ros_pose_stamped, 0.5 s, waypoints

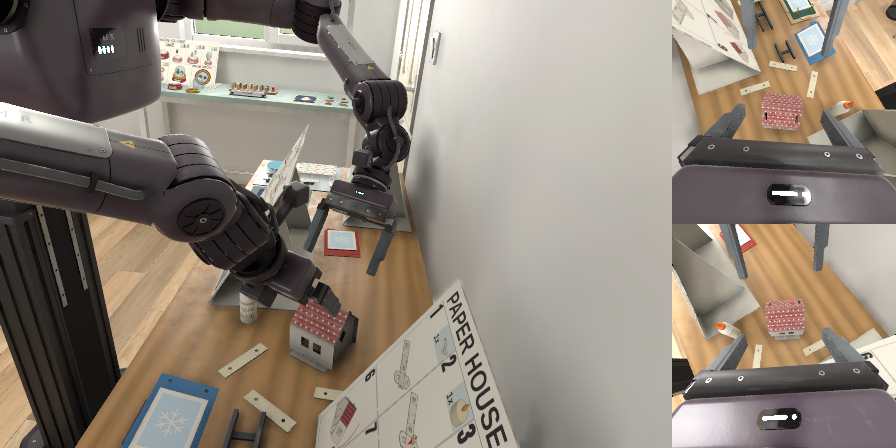R 454 -132 910, 22 60 -77, 94 -35 0, 110. L 496 -19 912, -22 -60 -77, -94 34 0, 110. Base. Camera 567 -612 1280, -12 88 -46, 98 18 8
right_pose: {position: {x: 0.4539, y: -0.1317, z: 0.9103}, orientation: {x: -0.772, y: -0.537, z: -0.278, w: 0.196}}
right_gripper: {position: 0.1096}
left_pose: {position: {x: 0.4964, y: -0.0192, z: 0.9120}, orientation: {x: 0.538, y: -0.771, z: 0.197, w: 0.279}}
left_gripper: {position: 0.1099}
base: {forward: 0.0000, left: 0.0000, turn_left: 0.000}

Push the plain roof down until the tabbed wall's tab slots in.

right_pose: {position: {x: 0.4547, y: -0.1330, z: 0.9145}, orientation: {x: -0.772, y: -0.537, z: -0.278, w: 0.196}}
left_pose: {position: {x: 0.4965, y: -0.0191, z: 0.9176}, orientation: {x: 0.538, y: -0.771, z: 0.197, w: 0.280}}
base: {forward: -0.0001, left: -0.0001, turn_left: 0.000}
